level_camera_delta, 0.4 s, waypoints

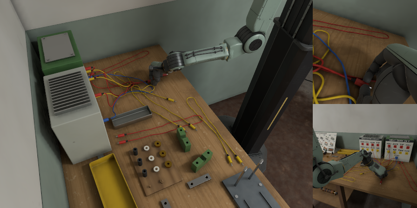R -30 828 912, -29 95 -6, -20 0 98, 0, tips 22 44 128, 25 69 130, 8 54 76, -13 52 67. Base. Camera 827, 0 74 67, 100 1 0

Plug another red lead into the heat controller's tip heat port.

R515485494499515501501t501509496i501491496m500500500r500500500 B500500500
